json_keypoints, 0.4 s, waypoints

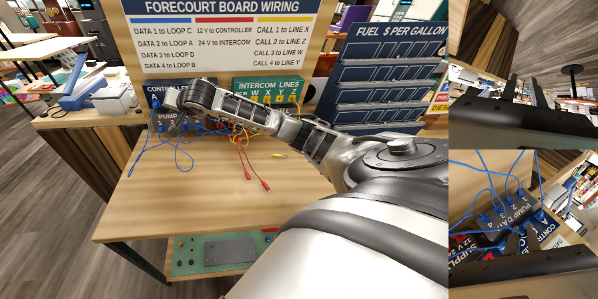R 580 -242 198, 84 -4 -54, 36 77 52, 15. L 445 329 242, 65 0 -76, 0 100 0, 27. Base. Head -40 43. Camera 104 -53 472, 56 -47 -68, -64 -77 0
{"right": {"points": [478.8, -237.9, 262.3, 573.6, -256.0, 188.9, 586.4, -228.9, 207.0]}, "left": {"points": [367.8, 328.9, 333.8, 445.2, 352.4, 242.1, 445.2, 305.6, 242.0]}, "base": [0.0, 0.0, 0.000], "head": [-0.696, 0.751]}

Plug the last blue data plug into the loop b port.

{"right": {"points": [533.0, -201.0, 254.3, 613.8, -252.9, 181.1, 627.9, -229.8, 185.4]}, "left": {"points": [367.9, 329.2, 333.9, 445.4, 352.5, 242.2, 445.3, 305.8, 242.2]}, "base": [0.0, 0.1, 0.000], "head": [-0.694, 0.751]}
